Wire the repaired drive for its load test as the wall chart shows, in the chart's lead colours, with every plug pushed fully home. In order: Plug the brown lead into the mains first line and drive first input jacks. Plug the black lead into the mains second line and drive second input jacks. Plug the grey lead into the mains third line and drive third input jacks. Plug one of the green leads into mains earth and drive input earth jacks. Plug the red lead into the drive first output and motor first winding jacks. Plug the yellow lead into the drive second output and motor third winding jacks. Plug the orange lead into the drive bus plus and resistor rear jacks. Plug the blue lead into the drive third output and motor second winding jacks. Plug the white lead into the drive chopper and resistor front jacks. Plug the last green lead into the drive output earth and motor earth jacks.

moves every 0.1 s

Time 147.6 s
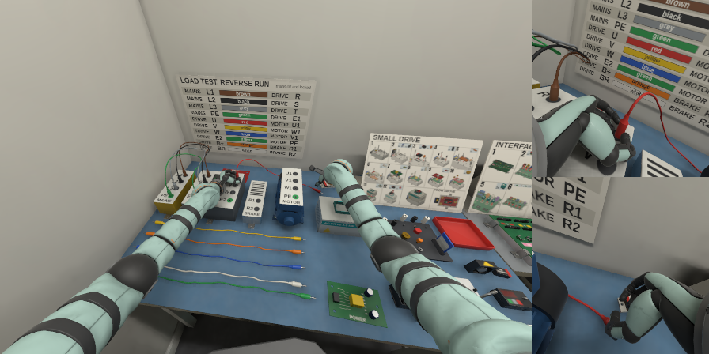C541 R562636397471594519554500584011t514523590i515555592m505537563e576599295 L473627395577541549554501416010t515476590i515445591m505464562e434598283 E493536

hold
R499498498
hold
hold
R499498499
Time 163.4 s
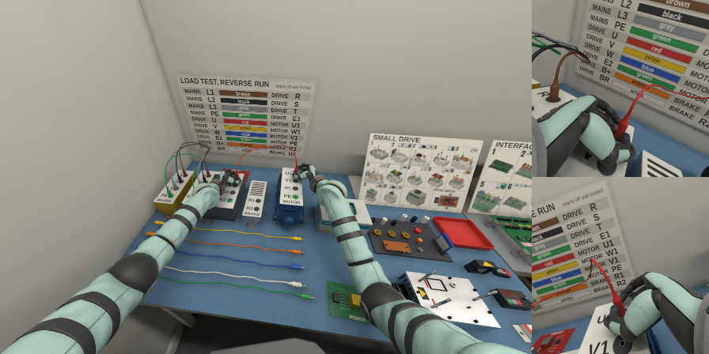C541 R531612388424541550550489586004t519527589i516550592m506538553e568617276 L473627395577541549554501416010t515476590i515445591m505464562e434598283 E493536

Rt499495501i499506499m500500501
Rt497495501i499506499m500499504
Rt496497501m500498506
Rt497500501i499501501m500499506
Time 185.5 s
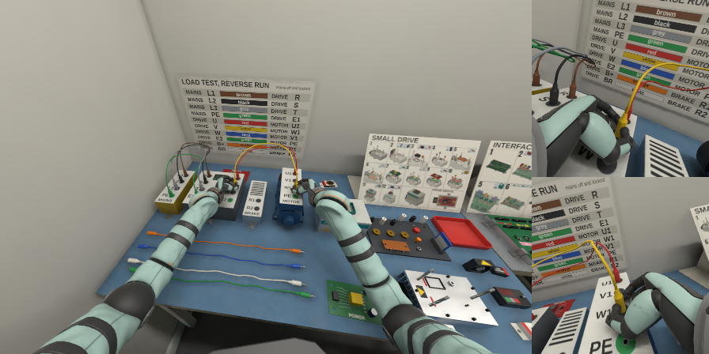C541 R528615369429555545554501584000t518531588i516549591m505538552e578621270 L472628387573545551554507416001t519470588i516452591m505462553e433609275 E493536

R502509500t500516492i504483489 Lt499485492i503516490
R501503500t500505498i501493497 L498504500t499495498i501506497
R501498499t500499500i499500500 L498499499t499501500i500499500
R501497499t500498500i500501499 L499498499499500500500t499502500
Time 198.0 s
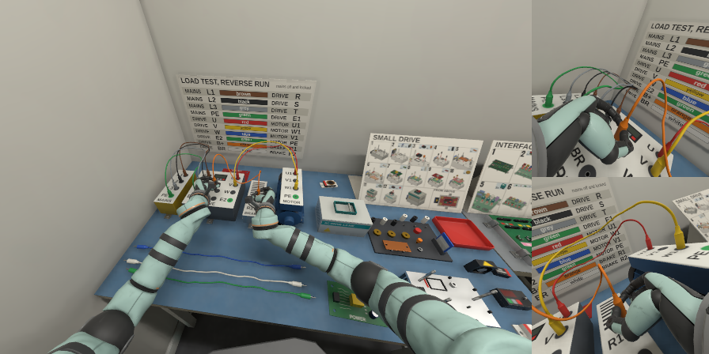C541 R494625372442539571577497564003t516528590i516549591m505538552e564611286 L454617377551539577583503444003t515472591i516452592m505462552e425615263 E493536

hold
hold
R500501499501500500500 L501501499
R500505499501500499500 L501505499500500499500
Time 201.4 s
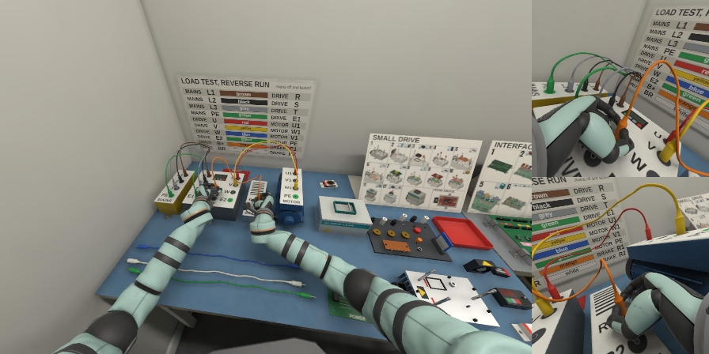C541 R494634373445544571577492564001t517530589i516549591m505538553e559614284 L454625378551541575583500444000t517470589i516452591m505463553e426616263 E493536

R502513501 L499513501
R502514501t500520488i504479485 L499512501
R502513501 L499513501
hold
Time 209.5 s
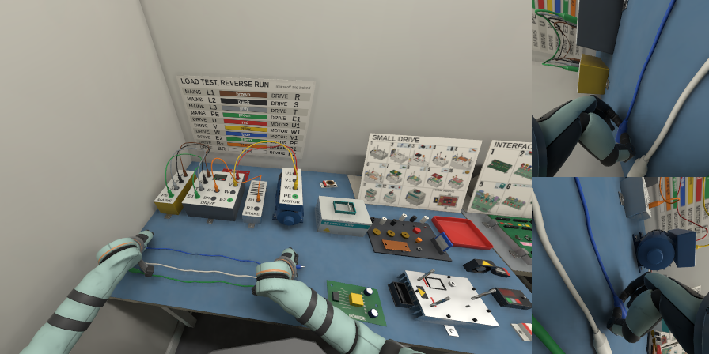C541 R528650311551586497508499600002t515528589i516547590m505536560e567627253 L395650327450586505491501400006t514476590i515452591m505464562e397614230 E493536

Ri503484491m500500497
Rt502515493 Lt500496499i500503499
Rm500500497 Lt501489496i502509495m500500498
Lt502482492i503514491m500500497
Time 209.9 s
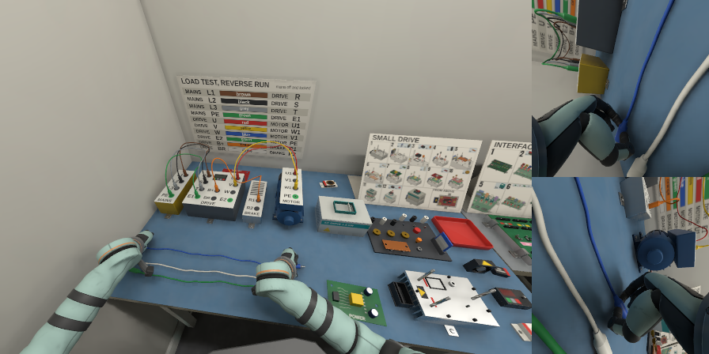C541 R528650311551586497508499600001t514528589i516548591m506536556e567628253 L395650327450586505491501400003t514474589i517453590m505464561e397614230 E493536

Lt502483491i503516490
Ri504484490m500500498 Lt503483492m500500497
R500501498 L500503498t503484492m500500497
R500499498 L499501498
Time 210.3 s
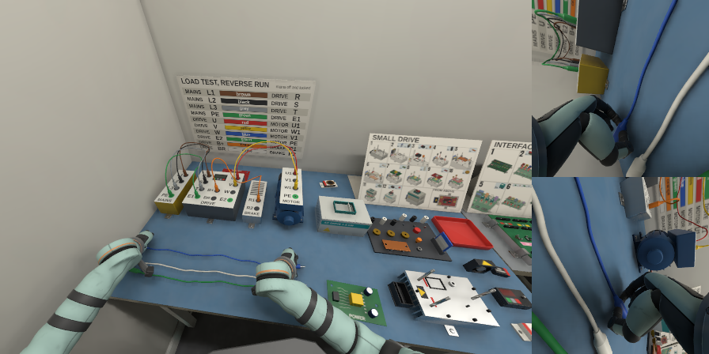C541 R528650311551586497508499600001t514528589i516548591m506536554e567627253 L395650327450586505491501400001t514472589i516453590m505464557e397614230 E493536

R500494499m500501499e499500501 L499496499m500500497
R499486499e495500501 L500488499
R498480499t502511495i503487492m500501499 L502480499t502486493m500500497
R498478499t502507497i502490495m500501498 L504477498t501490496i502512493
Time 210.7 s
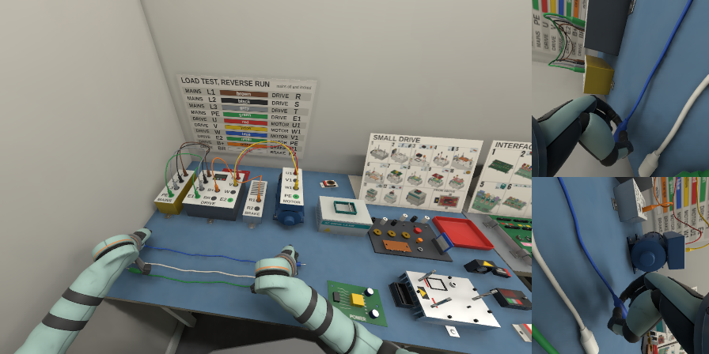C541 R527644310551586496508500600002t514528589i515547591m506537553e565628252 L396645326450586505491500400001t514472589i516453591m505464555e397614230 E493536

R499483499t502505498i502492496 L504481498t501494498i502509495m500500498
R500492499t501507497i502491495m500500499 L502490499m500499499
R500497499t501506497i501492495 Lm500499499
Rm500500501 Li498508495
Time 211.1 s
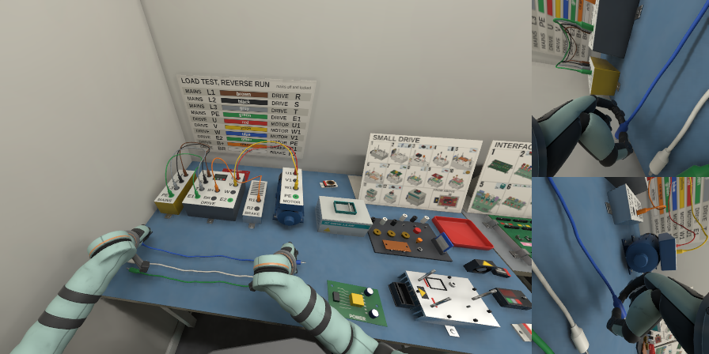C541 R527641310551586496508500600003t515527590i517547591m506538552e562628252 L396641326450586505491500400002t513473590i520454591m505463553e397614231 E493536

hold
hold
hold
hold
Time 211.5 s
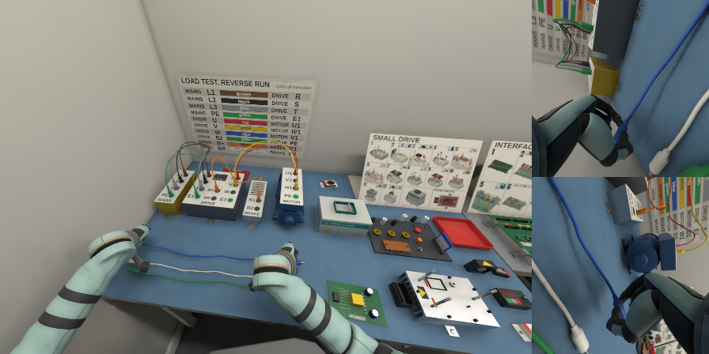C541 R527641310551586496508500600003t515527590i515547591m506538553e562628252 L396641326450586505491500400003t514473590i516454592m505463553e397614231 E493536

R502500500
hold
hold
hold
R498482504500499503500 L506481499500499499500
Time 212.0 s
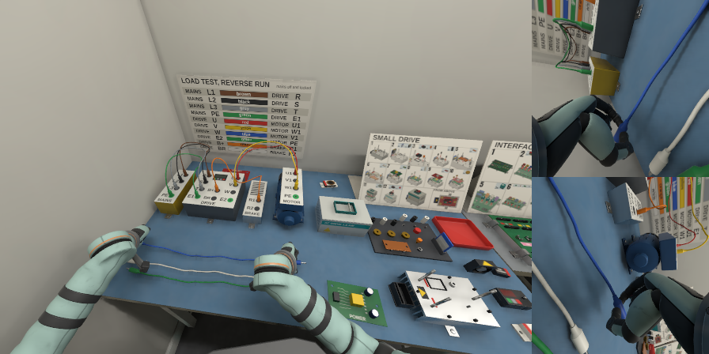C541 R527641311551586496508500600003t515527590i515547591m506538553e562628252 L396641326450586505491500400003t514474590i516454592m505463553e397614231 E493536

R496465510500497507500 L512463499500498496500
R497457519501496511500t501508497i502492495e483495517 L521452501502495491500t502492496i501509494
R501454527502496514500t500510496i502490494e485492525 L531448502503493486500t503490495i502511492
R506456532503497517500t501508497i502492495e491490529 L539450503505491481500t503488494i502512491
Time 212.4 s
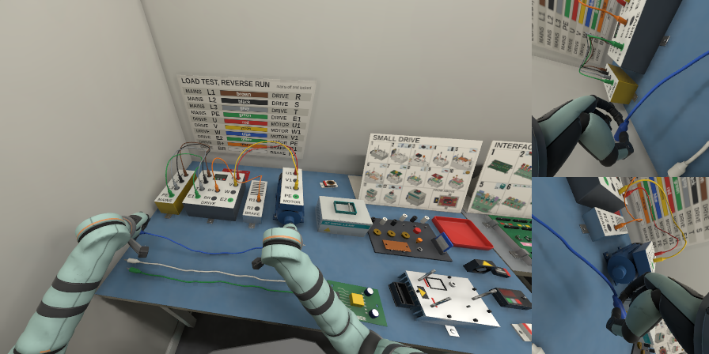C541 R525624319537593499503500600003t515527590i517547591m506538553e555626259 L405623327462592504497503400002t514473590i518454591m505463553e402615239 E493536

R508461535504498519500e498489531 L545454503507490478500t503486493i501514490
R510466535505498519500t501509496i500490494 L547459504507489477500t503485493i503515489
R512470535505498519500t501511495i500488493 L546463505507489477500t502483491i504516487
R513472535504499520500t502513494i500487491e526485531 L545467506507488476500t502485493i504515489m500499500e537499528
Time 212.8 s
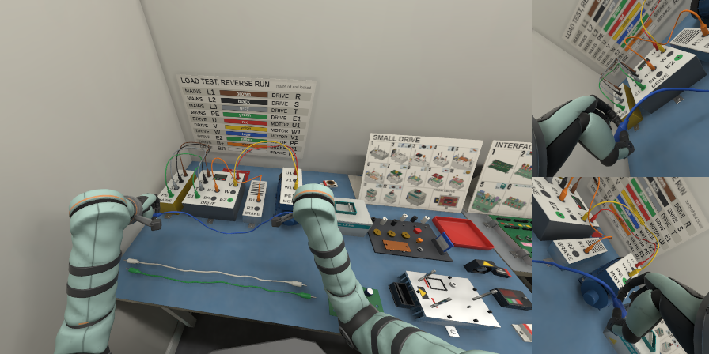C541 R528609335508600505500495600003t514527589i518546591m506538553e555621271 L426605329494599511516512402002t515473590i516454591m505463553e420619254 E493536

R513474534503499521500t503515493i501486490e540482533 L544470509507487476500t501489495i503512492m500499499e520493524
R513477532501500522500t504517491i502484488e533483526 L542473515506487477500t501493497i502509494e507489523
R514479530499501524500e519487518 L540477519505487477500t501491496i503511493e500486523
R514481528497502526500i504485489 L536481523503486477500t501489495i503512491e502486522
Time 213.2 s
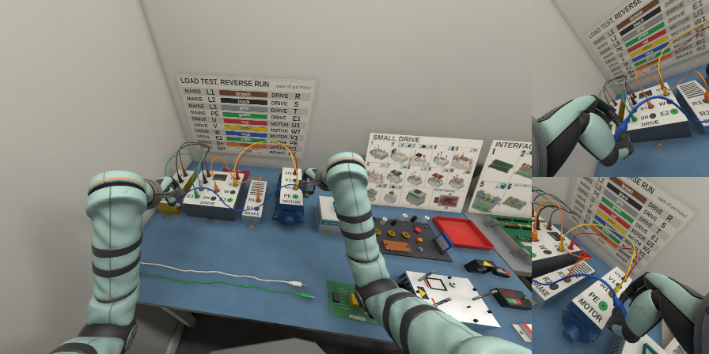C541 R532598350474596506502494600002t515527589i516546591m506538553e566614282 L445593336526594522540511409003t515473590i516454591m505462552e425614264 E493536

R514483526495502527500 L531486527502485477500t501487494i503514490m500500501e504485521
R514487522493502527500 L528490530501486479500t502485493i504516489e506486519
R513491518492503526500 L524494532500487481500t502483492i504517487e503485519
R512493516492503526500 L521497534499487482500e503485518
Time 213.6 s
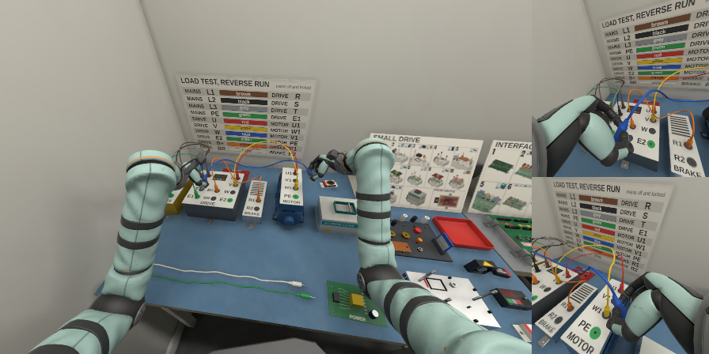C541 R537592360438578498505507600002t516528589i516546591m506538553e568610287 L459589349548582531559495420003t514473590i516454591m505462553e428608273 E493536

R511495516492502526500t501514493i503486490 L518500536500487483500e500484516
R511498518494502527500t502516492i504484489 L518505537501487482500e503487513
R511503521497502525500t501514493i503486490 L518513538503488482500e502492508
R507516526506501518500t502516492i504484489e497501500 L513529533510492485500e495505495
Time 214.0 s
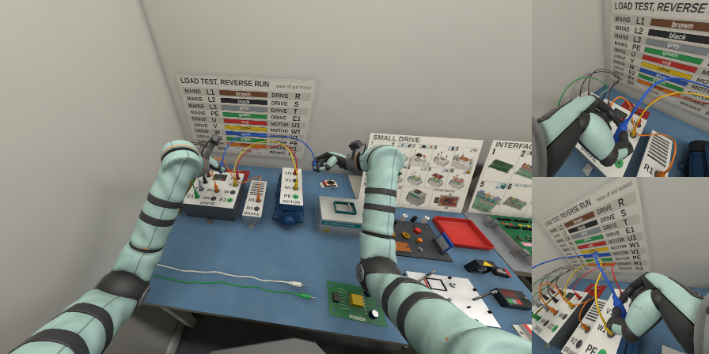C541 R541591369412547493502519598002t516528589i516546591m506538553e567608289 L468591366561567541570478432003t514473590i516454591m505462553e430602279 E493536

R500526528514501510500e499504496 L506544525517496489500e489517480
R486524518516502503500e497508491 L501548515520498493500e489523473
R472517506514502499500e494510488 L497543506520500496500
R470509499510501498500e495509489 L497532499517501498500
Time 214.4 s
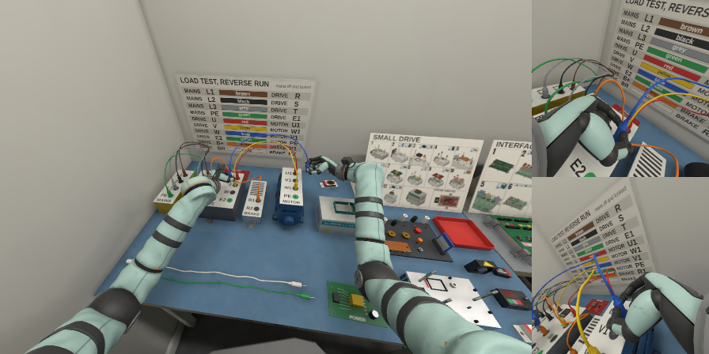C541 R536601378408539503502499600002t515528589i516546591m506538553e566611285 L470610375566547558570487430003t514473590i516454591m505462553e426610270 E493536

R476503496507500498500e498506493 L498521497512501499500
R487501496t501512494i503487491e500503496 L499511498506500500500t502488495i503514490
Rt501508497i502491494m500500499 Lt501492497i502510493m500500499
Rt500506498i501493496 L500500500501500500500t501494498i502509494
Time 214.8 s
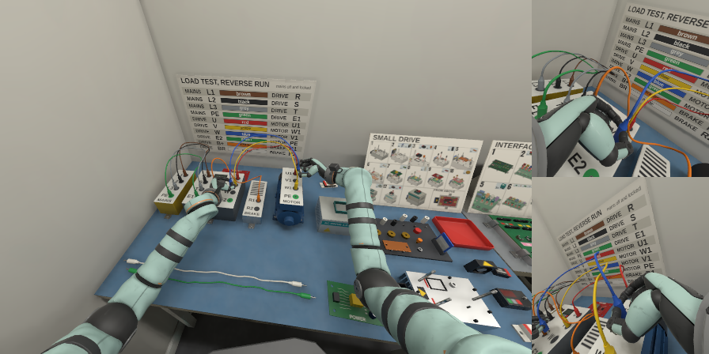C541 R530602377409540505502492600003t515527589i516547591m506538553e566613283 L470616375567540563570495429003t514473590i516454591m505462553e426614266 E493536

R500499499
hold
L499498498
hold
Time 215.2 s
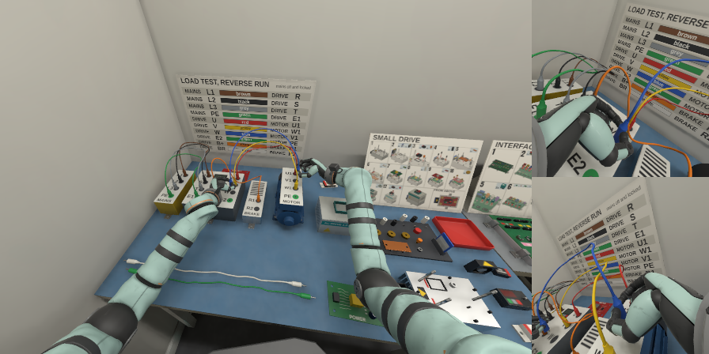C541 R530603377409540505502492600003t515526590i516547591m506538552e566613283 L470616375567539563570495429003t513474590i516454591m505462552e426614265 E493536

hold
R499498499
R498498499 L499498498
hold
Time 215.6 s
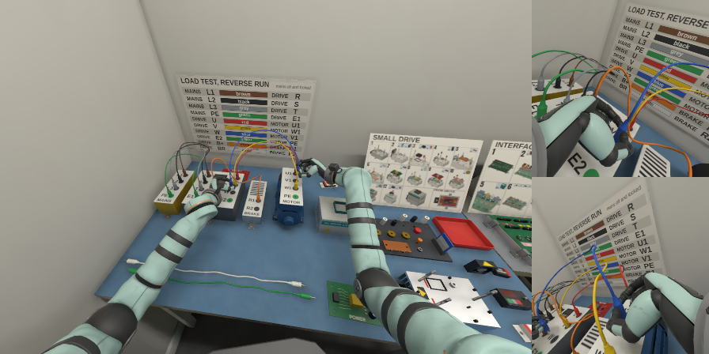C541 R529603377409540505502493600003t515526590i516547591m506538552e566613283 L470616375567539563570495429003t513474590i516454591m505462552e425614265 E493536

L499499499
hold
hold
R500501499500500501500 L500501499501500499500
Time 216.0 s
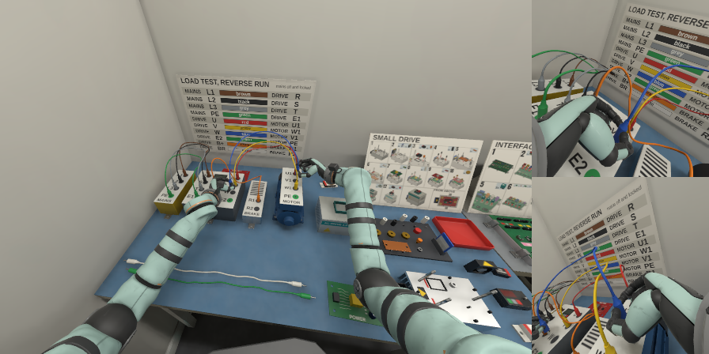C541 R529603377409540505502492600003t515526590i516547591m506538552e566613283 L470616375567539563570495429003t513474590i516454591m505462552e425614265 E493536

R499504499499500501500e505501499 L501505499
R499507498499500501500e507501498 L501508499502500499500
R500509499499500502500e505501498 L501509500503500498500
R499508499e502500499 L500507499
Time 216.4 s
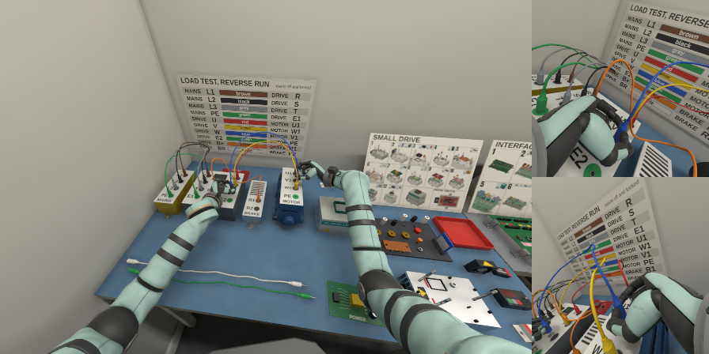C541 R529606377408538504502494600003t515526590i516547591m506538552e568614282 L470620375568536564570496428003t513474590i516454591m505462552e427615264 E493536

R499506499 L500506499
R499503499 L500505499
R500503499 L499503499
L499502499
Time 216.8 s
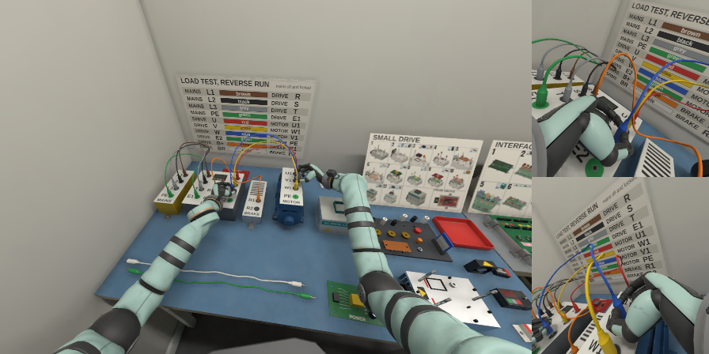C541 R529609378408538504502494600003t515526590i516547591m506538552e568614282 L470622375568535564570496428003t514474590i516454591m505462552e427616263 E493536

Rt501508497i502492495m500500501 Lt500492497i502510493m500500501
R499500499t501510496i502490494 L500500499t500490496i502511492
Rt501512494i503489492 Lt501488495i503513491
Rt501514493i502487491 Lt501486493i503514489
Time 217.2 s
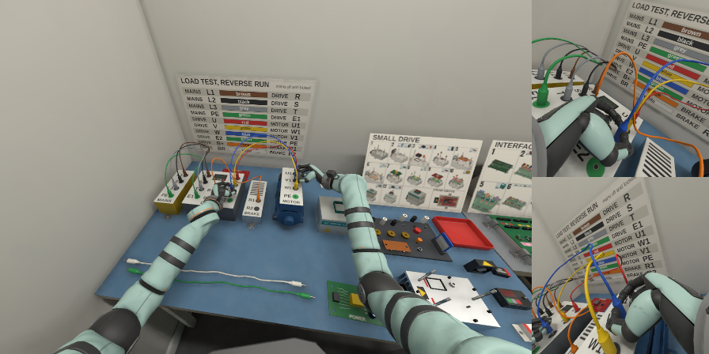C541 R529609378408538504502494600003t516527590i517546591m506538553e568614282 L470623376568535564570496428003t514474590i516454591m505462553e427616263 E493536

Rt501516492i502486490 Lt501485493i503515488
Rt502517491i504485489 Lt502483491i504517486
Lt502483492
hold
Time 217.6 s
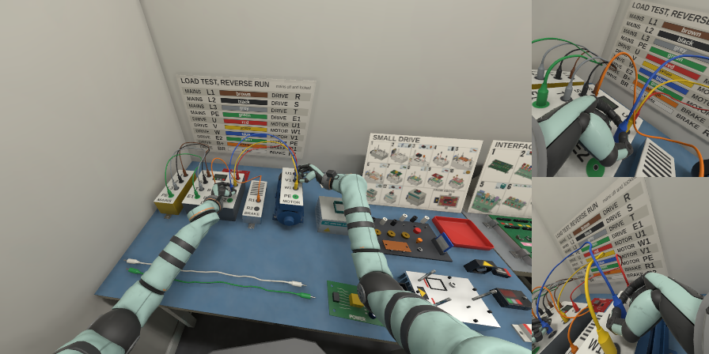C541 R529609378408538504502494600002t515527589i516546591m506538553e568614282 L470623376568535564570496428003t513473590i516454591m505462553e428616263 E493536

Rt501516492
Rt502520489i505482486 L500500499t503480489i505519483
R500500499499500499500t502520488i505481485 L500501499499500501500i505520482
R500502499 L500502499498500503500t503479488
R500504500500501498500t502520488 L500503500497500504500
